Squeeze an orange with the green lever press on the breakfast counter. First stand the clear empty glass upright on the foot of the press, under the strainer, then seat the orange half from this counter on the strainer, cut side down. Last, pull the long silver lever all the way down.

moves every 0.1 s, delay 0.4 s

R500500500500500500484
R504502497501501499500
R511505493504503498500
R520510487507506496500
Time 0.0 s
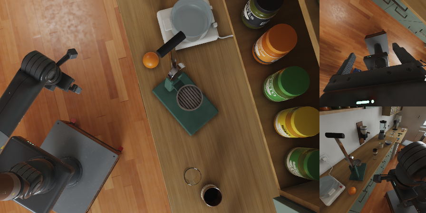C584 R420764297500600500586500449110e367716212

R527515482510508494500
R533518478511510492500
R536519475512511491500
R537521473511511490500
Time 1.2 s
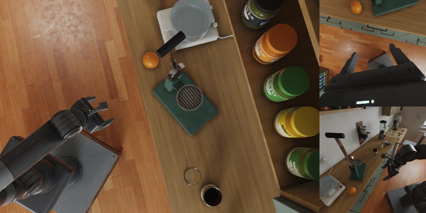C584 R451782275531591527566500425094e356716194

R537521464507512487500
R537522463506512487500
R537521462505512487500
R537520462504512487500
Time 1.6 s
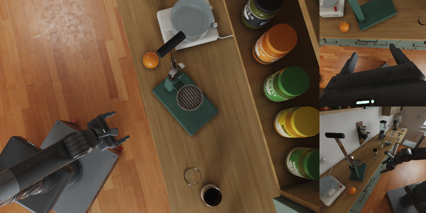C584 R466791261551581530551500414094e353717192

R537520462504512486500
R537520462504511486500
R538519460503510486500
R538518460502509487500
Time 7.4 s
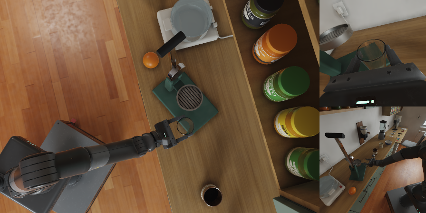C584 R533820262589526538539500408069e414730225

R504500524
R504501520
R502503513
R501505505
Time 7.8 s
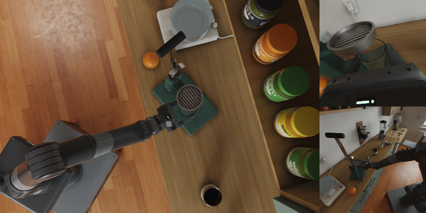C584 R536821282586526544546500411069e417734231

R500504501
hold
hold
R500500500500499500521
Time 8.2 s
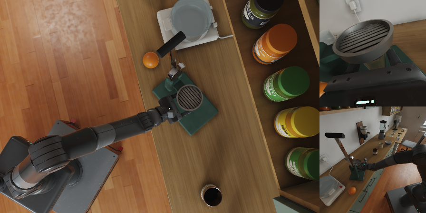C584 R537821289586526544546500411069e418736236

hold
hold
hold
R500500500
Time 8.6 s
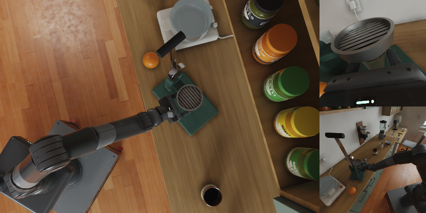C584 R537822290586526544546499411069e419737236

hold
R495499498500500500506
R487498493
R475497487
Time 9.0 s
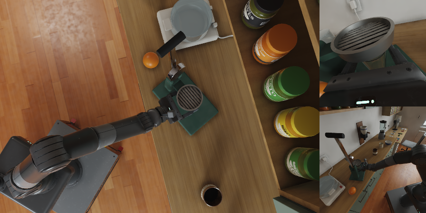C584 R537822290586526545547499411090e419737236

R464497482500500501500
R455497487499499503500
R450499498496497506500
R452502516493495510500
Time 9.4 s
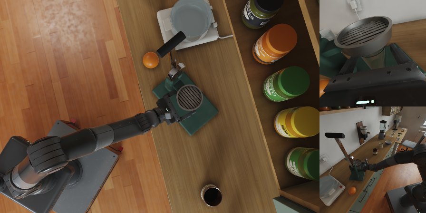C584 R533822288586526545547499411096e418736235

R458505531491493512500
R464507543491491513500
R467506547491491513500
R468505549492491512500
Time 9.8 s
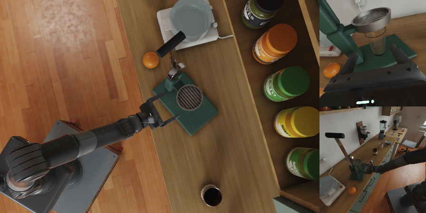C584 R517821284584530546548500412096e406728230

R469506549492491510500
R472506548493491509500
R474505547495491508500
R480503538496493506500
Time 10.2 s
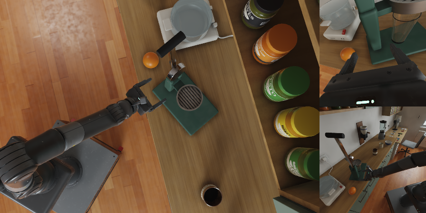C584 R500824302569552550559498419096e398725231

R486502527497495504500
R492501517498497503500
R497500507
hold
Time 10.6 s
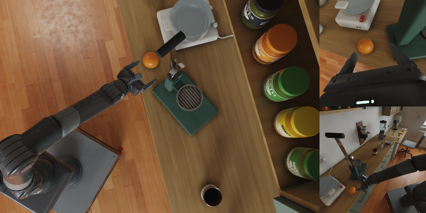C584 R489826320557564552568499427096e397726236

hold
hold
hold
R504506505
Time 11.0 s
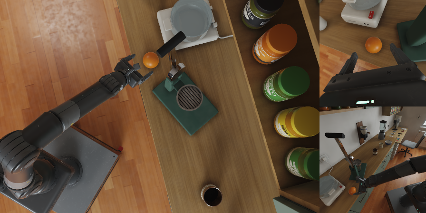C584 R485827328551568552571500430096e398727239

R509514510
R513521514
R515522516
R515522516
R513520513
R510516511
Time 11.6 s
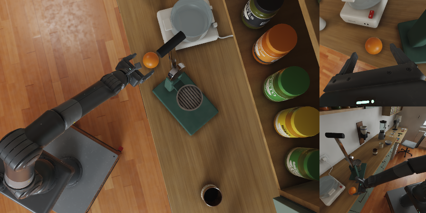C584 R487829330551568552572500430096e400729241

R508513509
R505507505
hold
R500500500
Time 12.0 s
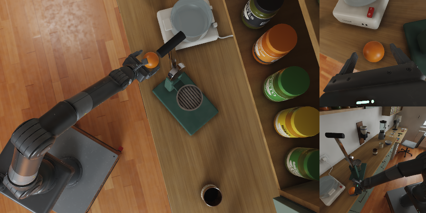C584 R492837335551568552571500430096e407736249

R499500500500499500470
hold
hold
hold
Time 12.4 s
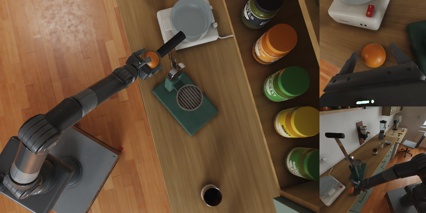C584 R495842338552568553571500430096e410738251

hold
hold
hold
hold
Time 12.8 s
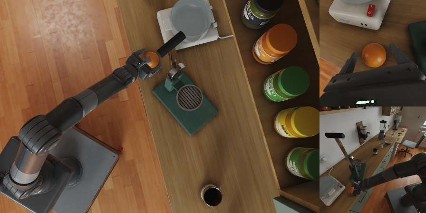C584 R495842339551568553572500431093e410738251

R500499499
R499494498
R497487497500500500496
R495479496
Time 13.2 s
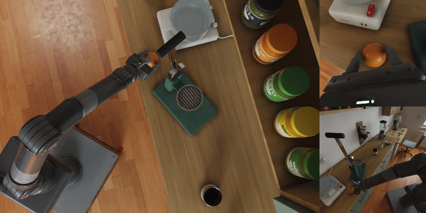C584 R495842338551568553572500431069e410738251

R495475495
R495479495
R496485497
R498493498
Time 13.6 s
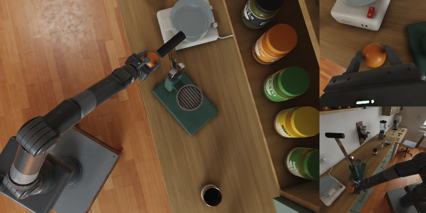C584 R495840338551568553572500431069e409737250

hold
R500500500
hold
R500498499
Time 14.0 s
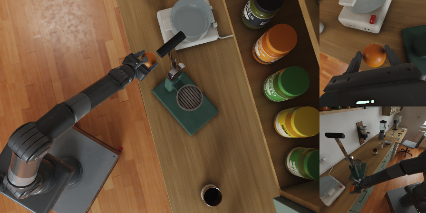C584 R493831336551568553572500431068e406733245

R500494492501502500500
R500488482501503500500
R500481471500504500500
R501474461499505500500
R503470455500506500500
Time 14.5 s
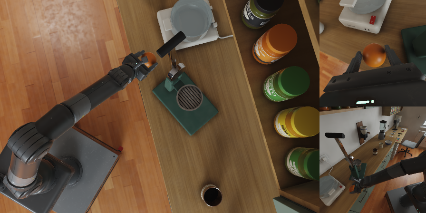C584 R493831336551568553572500431068e405733245

R506469453500507500500
R509469453500507500500
R511469455500507500500
R517469456500507500500
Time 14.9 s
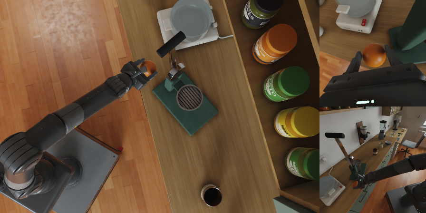C584 R493822322555567550567500426068e400727238

R522470458499507500500
R529472462500507500500
R536474466500506500500
R544478475500505500500
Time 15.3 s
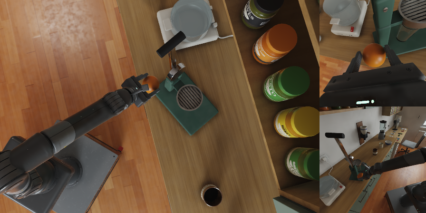C584 R497809303559567544559500420068e392721225

R548482485500504500500
R551488498500503500500
R549494507
R538503511500501499500
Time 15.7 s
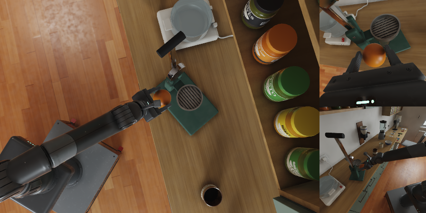C584 R508799289563568539553500415068e391720218

R525508510
R513512507
R506516502
R501516501
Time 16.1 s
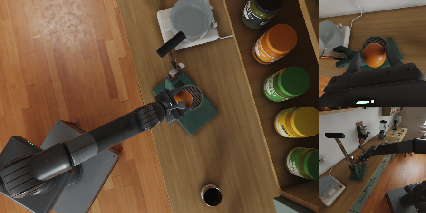C584 R530794287564568536549500413068e404725222

R499514500
R499508500
hold
hold
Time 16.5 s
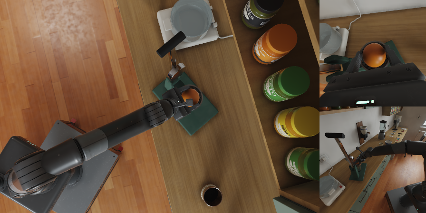C584 R536799289565567536548500413068e411729225

R500502500500500501518
hold
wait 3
R500501500500500500500
hold
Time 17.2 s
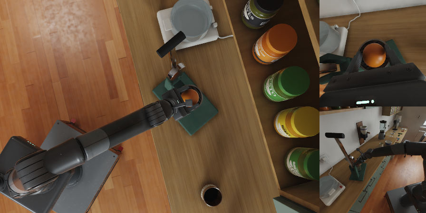C584 R535802289565567536548500413068e412730225

hold
R497496499
R492488496
R484476491
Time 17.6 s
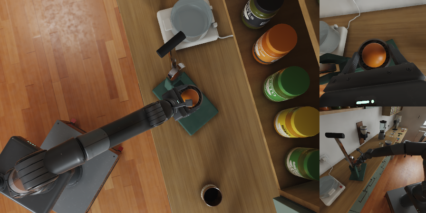C584 R535802289565567536548500412086e412730225

R477466487
R473457486
R471454486500499500500
R472451490500499499470
R474449496500498498500
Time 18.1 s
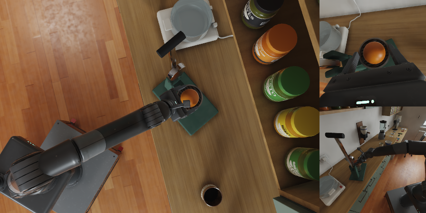C584 R532798288565567536548500412086e408727223

R477448504500497497500
R480447510501497495500
R482446515501496494500
R484446518501496494500
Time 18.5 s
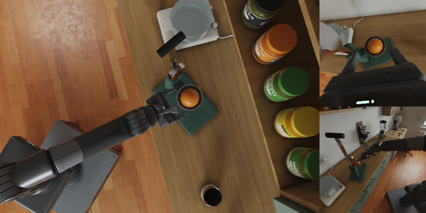C584 R522781282565567536549500413086e393720217

R485446519501495494500
R486447519501495494500
R485446519501495494500
R485446520501496494500
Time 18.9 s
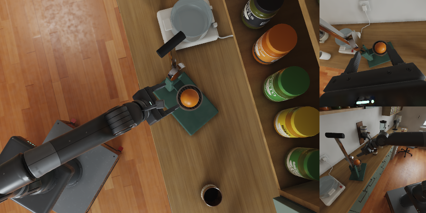C584 R512757285567562540553497415071e383718214

R486446520502496493500
R487447522502495493500
R497456526501495494500
R512472533501496495500
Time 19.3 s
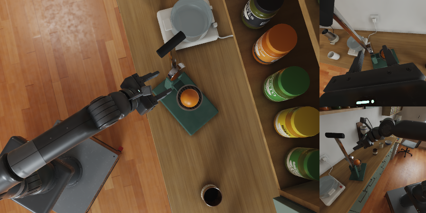C584 R505734294569556545558493419056e380717214

R526493535501498497500
R531508531501499498500
R529516523
R523514516
